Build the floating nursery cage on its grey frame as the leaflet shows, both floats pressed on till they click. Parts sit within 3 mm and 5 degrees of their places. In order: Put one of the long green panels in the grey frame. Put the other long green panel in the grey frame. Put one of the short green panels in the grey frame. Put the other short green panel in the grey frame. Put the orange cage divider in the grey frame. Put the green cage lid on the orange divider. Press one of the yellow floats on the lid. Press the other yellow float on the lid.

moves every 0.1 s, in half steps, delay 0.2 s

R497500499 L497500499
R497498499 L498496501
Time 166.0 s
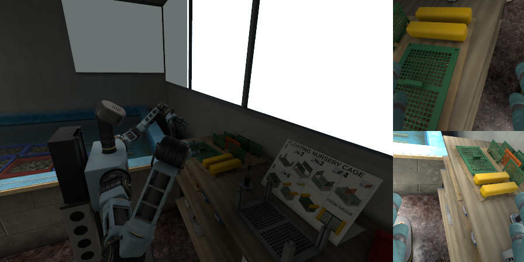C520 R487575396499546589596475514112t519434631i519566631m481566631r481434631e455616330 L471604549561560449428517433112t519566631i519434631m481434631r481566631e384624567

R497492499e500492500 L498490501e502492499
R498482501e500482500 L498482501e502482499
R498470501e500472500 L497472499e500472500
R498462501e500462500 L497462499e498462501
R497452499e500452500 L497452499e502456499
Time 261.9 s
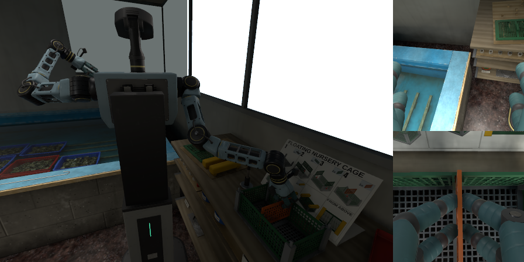C520 R595632397541590512538495407000t518494631i519508631m481508630r481493630e506572427 L341513543559560554556517419112t519566631i519434631m481434631r481566631e311533459

R500520500
hold
hold
hold
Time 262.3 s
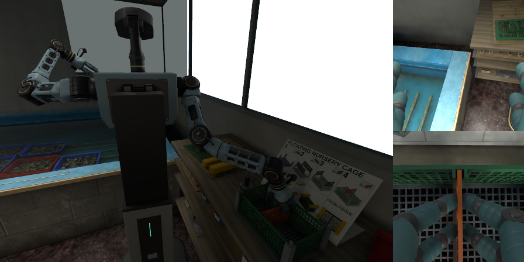C520 R595636397541590512538495407000t518494631i519508631m481508630r481493630e508572428 L341513543559560554556517419112t519566631i519434631m481434631r481566631e311533459

Rt500508496i500487494m500491496r500509496
R503496501t500503499i500495498m500497499r500503499
R503484501t500499500i500501500m500501500r500499500
R503470501t500497500i500503500m500503500r500497500
R502452506t500495500i500505500m500505500r500495500
R505440515t500481500i500517500m500518500r500482500e485498492
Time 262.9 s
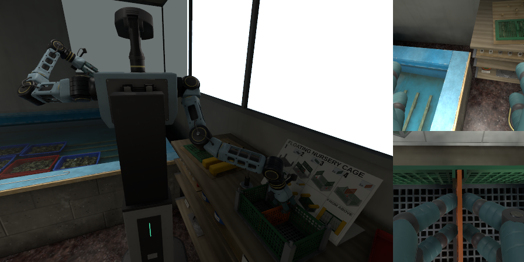C520 R595634397541590512537495407002t518492631i519511631m481510630r481491631e507572427 L341513543559560554556518419112t519566631i519434631m481434631r481566631e311533459

R511434536t500479500i500519500m500519501r500480500e484502497
R519438561498500501500t500484500i500515500m500515501e489508504
R526448590497500503500m500507500e493512511
R531462614495498504500r500496500e501516516
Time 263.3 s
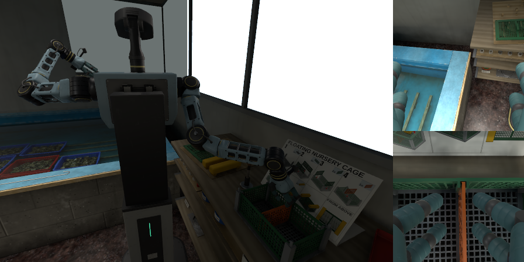C520 R596624401541590511537495407039t518472631i519527631m481527631r481474631e504572426 L341513543559560554556518419112t519566631i519434631m481434631r481566631e311533459

R535472632e507520523
R533478641496498501500e513522527
R529480646e518524532
R525480647498498501500e521524535
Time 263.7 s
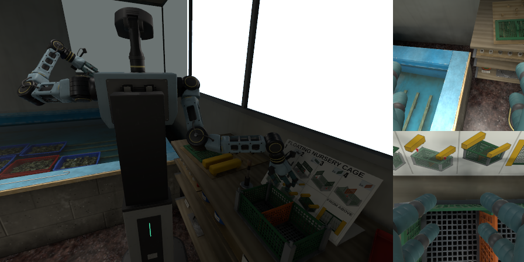C520 R601619421540591509538492408044t518470631i519530631m481530631r481470631e505575430 L341513543559560554556518419112t519566631i519434631m481434631r481566631e311533459

R518480647499498503500e526522536
R512480647e526520538
R506484649501496502500e528522542
R500486649e525520540
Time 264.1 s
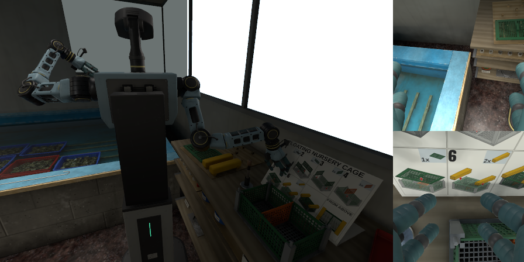C520 R605616445539592508539491408044t518470631i519530631m481530631r481470631e508579435 L341513543559560554556517419112t519566631i519434631m481434631r481566631e311533459

R491492647501496502500e525510526
R484498645503498503500e527498513
R473508642503496503500e529492506
R467514642506496505500e530488503
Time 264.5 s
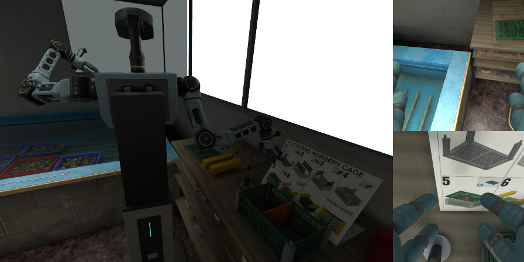C520 R604614469538592508540491409044t518470631i519530631m481530631r481470631e513581440 L341513544559560554556517419112t519566631i519434631m481434631r481566631e311533459

R457520639e532488503
R450522637504496505500e533488506
R440526632504496505500e536488510
R433526628504496507500e540488513
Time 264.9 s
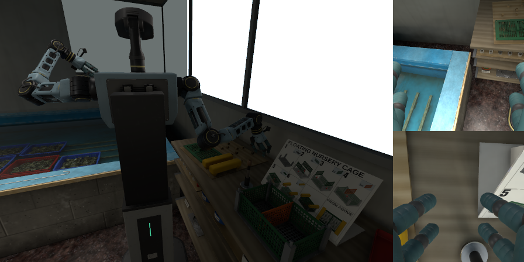C520 R598616492537592510542493409044t518470631i519530631m481530631r481470631e518579441 L341513544559560554556517419112t519566631i519434631m481434631r481566631e311533459

R425528622506496506500e538488515
R418528620507496508500e542488521
R410530614505496509500e543486524
R404530609503496510500e545488532
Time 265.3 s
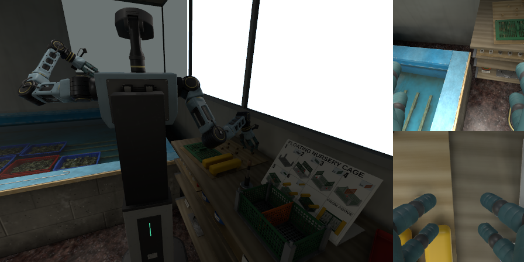C520 R586621513534593512543496410044t518470631i519530631m481530631r481470631e524577444 L341513544559560554556517419112t519566631i519434631m481434631r481566631e311533459

R398530603502496508500e545486536
R394530598502496508500e547488544
R390530591503496510500e553480550
R384530586501496510500e552482559
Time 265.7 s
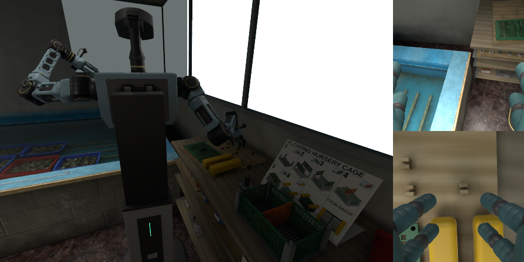C520 R570625531530594514545499411044t518470631i519530631m481530631r481470631e531575450 L341513544559560554556517419112t519566631i519434631m481434631r481566631e311533459

R381530581499498511500e549482571
R378530578499498509500e542486581
R376530572499498509500e532490591
R375530568499498509500e524492597
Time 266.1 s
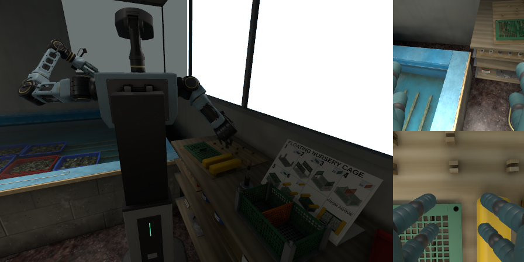C520 R550630545526596514546501411044t518470631i519530631m481530631r481470631e539573461 L341513544559560554556517419112t519566631i519434631m481434631r481566631e311533459

R373528562497498509500e511496603
R375528557496498508500e496506602
R388522549496498508500e482512589
R406518540e480510577
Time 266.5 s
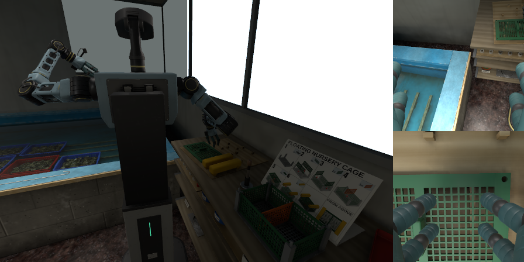C520 R530635556523597513547500412044t518470631i519530631m481530631r481470631e542572477 L341513544559560554556517419112t519566631i519434631m481434631r481566631e311533459

R431512528497498505500e482508556
R455508516e485506538
R476504510
R489502504
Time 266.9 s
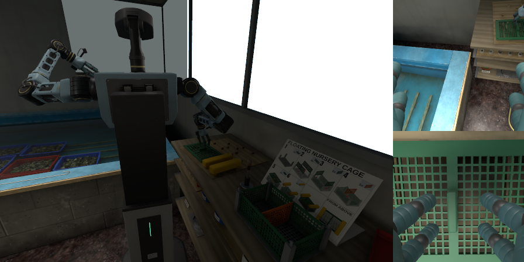C520 R516638562521597511548500412044t518470631i519530631m481530631r481470631e539574488 L341513544559560554556517419112t519566631i519434631m481434631r481566631e311533459

hold
hold
hold
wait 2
R503498495
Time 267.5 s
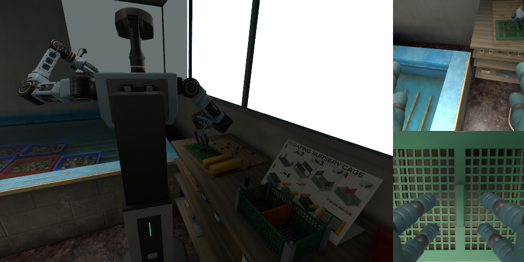C520 R515638562520597511548500412044t518470631i519530631m481530631r481470631e538574488 L341513544559560554556517419112t519566631i519434631m481434631r481566631e311533459

hold
hold
R501500497
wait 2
R499512498t500505500i500495500m500495500r500505500
R499526498498502501500
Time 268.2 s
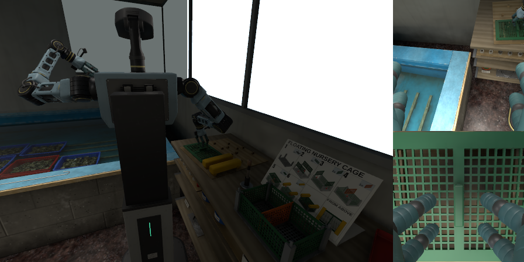C520 R515638562520597511548500412044t518470631i519530631m481530631r481470631e538574488 L341513544559560554556517419112t519566631i519434631m481434631r481566631e311533459

R499540498t500505500i500495500e492504509
R499546498t500505500i500495500m500495500r500504500e498500513
R501546497t500505500i500495500m500495500r500504500e499498511
R501538497t500505500i500495500r500504500
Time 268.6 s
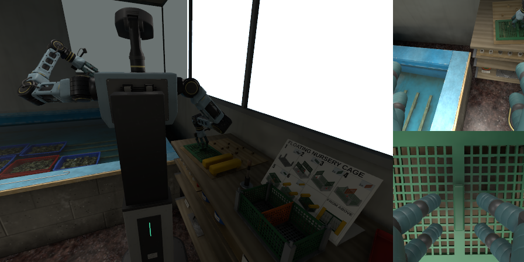C520 R515644562520598510547499412033t518476631i519525631m481525631r481475631e537575489 L341513544559560554556517419112t519566631i519434631m481434631r481566631e311533459

R501524497t500505500i500495500m500496500r500504500
Rt500505500i500495500m500496500r500504500
R501504496t500505500i500495500m500496500r500504500
Rt500505500i500495500m500496500r500504500
